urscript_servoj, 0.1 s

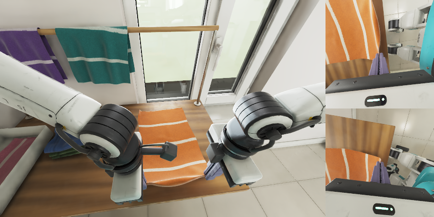R joints 123 41 -122 137 -80 64 -10, 298 -143 66, 1 6 -100, -99 -12 -2, 3. L joints 120 22 -115 135 -79 60 21, 272 61 64, 2 -6 -100, -99 -12 -2, 3. Torso joints 270. Base. Head 0 42. Camera 154 0 466, 74 0 -67, 0 -100 0
servoj([2.1424, 0.7217, -2.1238, 2.3978, -1.3904, 1.1117, -0.1696]) # right
rq_move(250) # right
servoj([2.1016, 0.3869, -1.9993, 2.3500, -1.3821, 1.0424, 0.3716]) # left
rq_move(250) # left
set_torso([0.270])
set_base([0.000, 0.000, 0.0000])
set_head([0.0001, 0.7336])

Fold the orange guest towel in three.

servoj([2.1850, 0.7534, -2.0750, 2.4037, -1.3030, 1.1547, -0.2027]) # right
rq_move(255) # right
servoj([2.1369, 0.4127, -1.9410, 2.3524, -1.2940, 1.0845, 0.3393]) # left
rq_move(255) # left
set_base([0.000, 0.000, -0.0003])
set_head([-0.0022, 0.7327])
